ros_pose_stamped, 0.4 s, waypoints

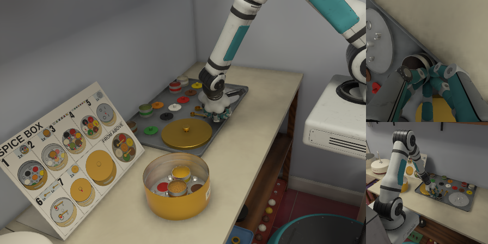R 541 1 43, 19 -46 -87, 28 87 -40, 12, tips 0 -13 147, 17 -5 147, 8 11 147, -9 14 147, -13 -5 148. Base. Camera 1 960 708, 51 -68 -53, -83 -55 -9
pose: {position: {x: 0.5412, y: 0.0007, z: 0.0425}, orientation: {x: 0.116, y: 0.959, z: -0.226, w: 0.126}}
gripper: {position: 0.0122}
thumb: {thumb_x: 0.0000, thumb_y: -0.0128, thumb_z: 0.1474}
index: {index_x: 0.0170, index_y: -0.0048, index_z: 0.1471}
middle: {middle_x: 0.0076, middle_y: 0.0107, middle_z: 0.1469}
ring: {ring_x: -0.0090, ring_y: 0.0137, ring_z: 0.1471}
little: {little_x: -0.0133, little_y: -0.0050, little_z: 0.1478}
base: {forward: 0.0000, left: 0.0000, turn_left: 0.000}

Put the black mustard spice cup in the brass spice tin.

pose: {position: {x: 0.5408, y: 0.0004, z: 0.0411}, orientation: {x: 0.116, y: 0.959, z: -0.226, w: 0.125}}
gripper: {position: 0.0058}
thumb: {thumb_x: 0.0000, thumb_y: -0.0092, thumb_z: 0.1461}
index: {index_x: 0.0160, index_y: -0.0054, index_z: 0.1462}
middle: {middle_x: 0.0033, middle_y: 0.0046, middle_z: 0.1474}
ring: {ring_x: -0.0097, ring_y: 0.0128, ring_z: 0.1461}
little: {little_x: -0.0029, little_y: -0.0009, little_z: 0.1481}
base: {forward: -0.0001, left: 0.0000, turn_left: 0.000}
